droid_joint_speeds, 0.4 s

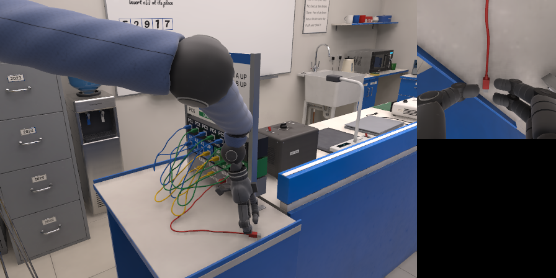R joints 76 44 -108 84 -65 -21 91, 798 -425 836, 11 -21 -97, 77 63 -5, 24, tips 0 -24 158, 15 23 160, -15 23 160. Torso joints 905. Base. Camera 182 -1051 1464, 55 76 -34, 80 -59 -2

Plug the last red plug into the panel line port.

[-0.07, -0.03, 0.00, -0.09, 0.08, 0.01, -0.07, 0.84, 0.000, 0.000, 0.000, 0.000, 0.000, 0.000, 0.000, 0.000, 0.000, 0.000, 0.000, 0.000, 0.000]
